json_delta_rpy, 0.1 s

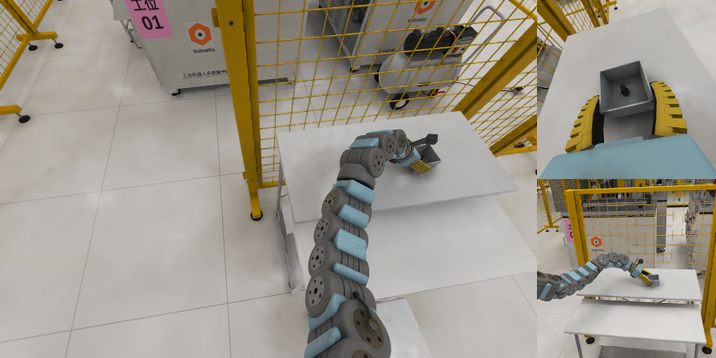R 637 -583 776, 4 -81 -59, -100 -5 0, 72. Camera 284 -10 1428, 47 -8 -88, -16 -99 0

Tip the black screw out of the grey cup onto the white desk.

{"arm": {"position": {"x": -0.3, "y": 0.1, "z": 7.0}, "grip": 0.67}}
